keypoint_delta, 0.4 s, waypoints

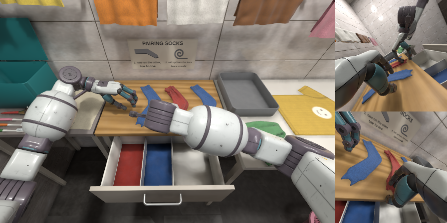R 4 547 409, 1 100 5, 37 -5 93, 35, tips 21 31 153, 30 86 155, 6 87 154. L -187 508 499, 50 86 0, -86 50 0, 36, tips 21 -30 154, 30 -86 155, 6 -86 155. Base. Head 0 48. Camera 1409, 0 74 67, 100 0 0

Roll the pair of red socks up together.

R500501497499501496501500505t500499500i501500500m500499500 L500500500496502500504498500t500500500i500500500m500500500 B500500500 E500499
